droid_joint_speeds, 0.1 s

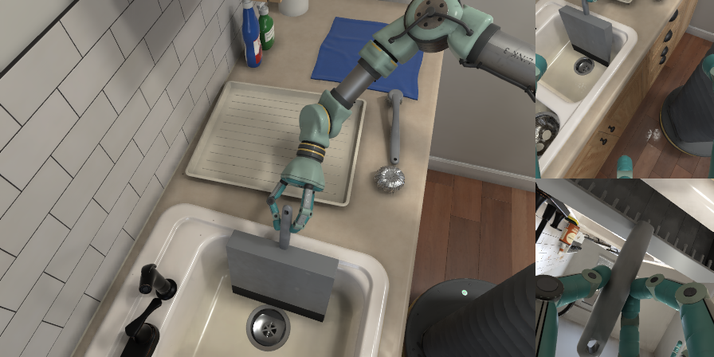R joints -65 106 24 85 14 45 -49, 532 -440 102, 66 63 -41, -70 72 -3, 13, tips 0 -22 146, 5 10 141, -6 10 141. L joints 72 34 -37 102 -106 111 -131, 464 67 319, -8 -76 -64, -95 -13 28, 142, tips 0 82 147, 71 -41 147, -71 -41 147. Torso joints 440. Camera 666 -149 801, -18 -51 -84, -90 44 -7

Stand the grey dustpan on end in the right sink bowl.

[0.07, 0.07, -0.21, -0.04, 0.21, 0.13, -0.24, 0.91, 0.000, 0.000, 0.000, 0.000, 0.000, 0.000, 0.000, 0.000, 0.000, -0.01, 0.00, 0.00, 0.01, 0.00, 0.00, 0.00, 0.00, 0.000, 0.000, 0.000, 0.000, 0.000, 0.000, 0.000, 0.000, 0.000, 0.003]
